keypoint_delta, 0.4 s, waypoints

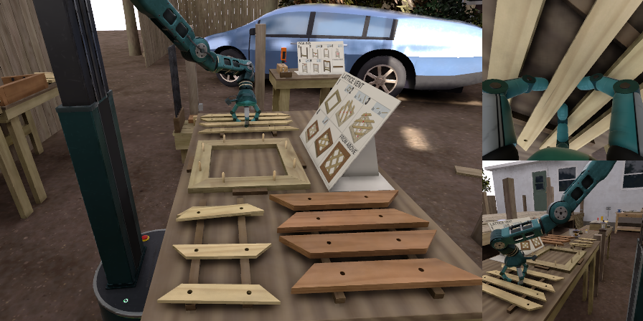R 16 460 1290, 0 100 0, -5 0 100, 50, tips 0 -33 140, 29 17 141, -29 17 141. Base. Camera 1321, -1 45 90, 100 1 0

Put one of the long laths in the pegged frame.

R500500500499500518500500483t500503498i497498499m504498499 B500500500
